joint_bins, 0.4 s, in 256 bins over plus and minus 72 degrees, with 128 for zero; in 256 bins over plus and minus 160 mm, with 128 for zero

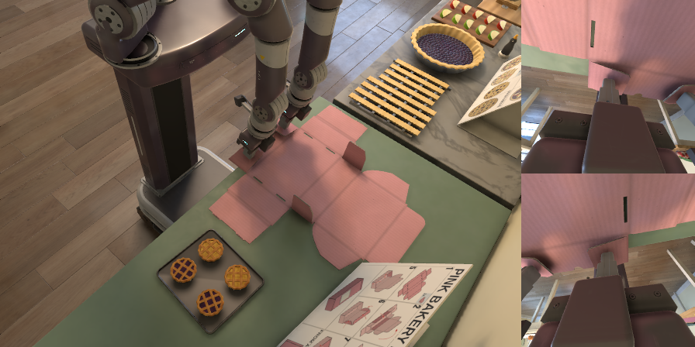R joints -22 46 32 99 18 17 5, 315 -63 31, -23 0 -97, -2 -100 0, 0. L joints -18 46 31 101 14 15 4, 317 90 31, -23 1 -97, -1 -100 -1, 0. Torso joints 783. Base. Camera 734 -599 876, -34 48 -81, 76 64 7

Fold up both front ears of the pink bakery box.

150 115 128 140 114 128 120 0 150 116 126 138 111 130 123 0 128 128 128 128
